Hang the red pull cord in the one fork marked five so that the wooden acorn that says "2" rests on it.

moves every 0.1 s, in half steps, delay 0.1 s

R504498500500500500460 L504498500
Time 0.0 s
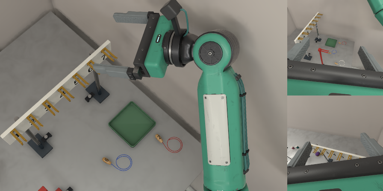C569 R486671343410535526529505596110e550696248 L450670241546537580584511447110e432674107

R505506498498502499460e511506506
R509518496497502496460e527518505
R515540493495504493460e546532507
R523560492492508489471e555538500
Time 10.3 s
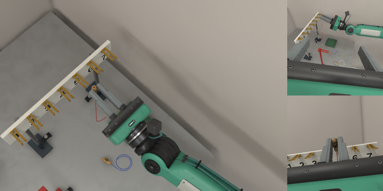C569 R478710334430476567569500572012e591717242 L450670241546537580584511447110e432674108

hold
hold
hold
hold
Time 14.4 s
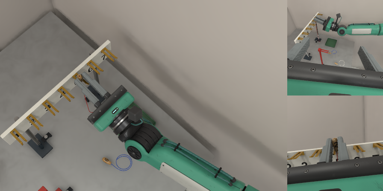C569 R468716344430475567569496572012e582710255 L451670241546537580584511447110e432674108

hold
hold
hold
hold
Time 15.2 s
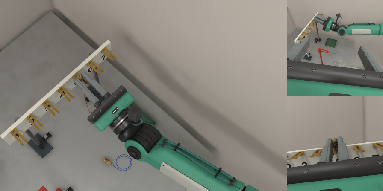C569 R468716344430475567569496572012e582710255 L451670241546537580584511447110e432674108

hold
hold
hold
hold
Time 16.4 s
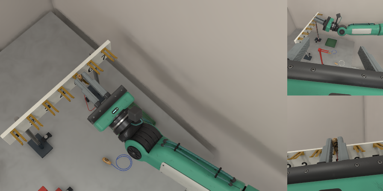C569 R468716344430475567569496572012e582710255 L451670241546537580584511447110e432674108

hold
hold
R504502500500500500533
hold
hold
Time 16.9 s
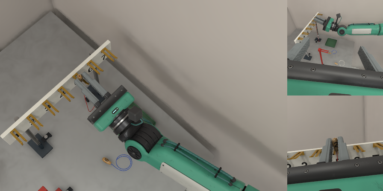C569 R468716344430475567569496572024e582710255 L450670241546537580584511447110e432674108

hold
hold
R512494491
R521492482
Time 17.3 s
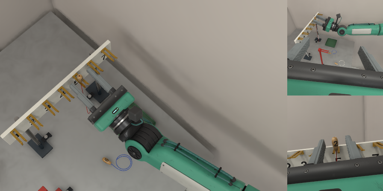C569 R468717344430475567569496572045e582710255 L450670241546537580584511447110e432674108

R535492469
R545490459498500499500
R556484448497500496500e545536431
R561476442494500494500e542534416
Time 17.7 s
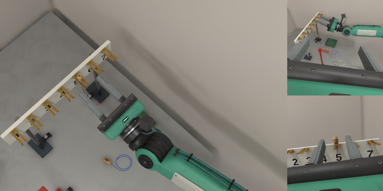C569 R476715337429477567569496572045e589715248 L450670241546537580584511446110e432674107

R561476442492500493500
R554476447494500494500
R543484462496502495500
R530488475497502496500
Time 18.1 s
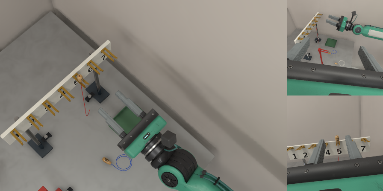C569 R487711326428484568569496572045e597721230 L451670241546537580584511446110e432674108

R518494487
R507496495498500499500
hold
hold
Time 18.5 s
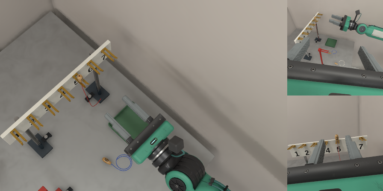C569 R490710323429486569570496572045e598722223 L450670241546537580584511446110e432674108

hold
hold
hold
hold
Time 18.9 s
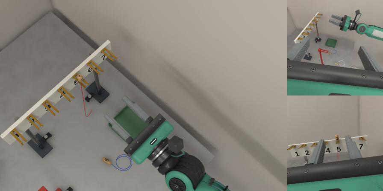C569 R490710323429486569570496572045e598722223 L451670241546537580584511447110e432674108

hold
R504498500
hold
hold
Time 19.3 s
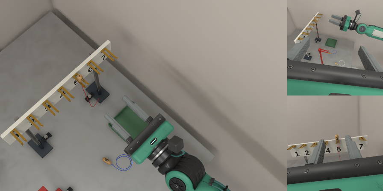C569 R490710323429486569570496572045e598722223 L450670241546537580584511447110e432674108

hold
hold
hold
hold
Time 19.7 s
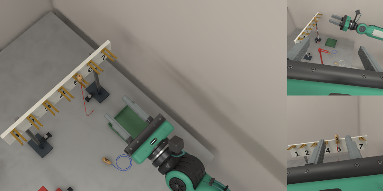C569 R490710323429486569570496572045e598722223 L450670241546537580584511447110e432674108

hold
hold
hold
hold
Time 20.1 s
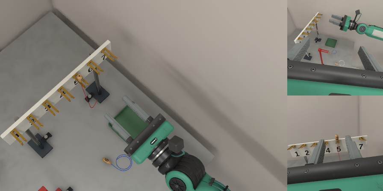C569 R490710323429486569570496572045e598722223 L450670241546537580584511447110e432674108

hold
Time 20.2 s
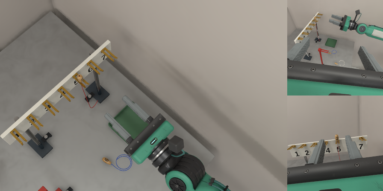C569 R490710323429486569570496572045e598722223 L450670241546537580584511447110e432674108

hold
hold
hold
hold
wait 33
done
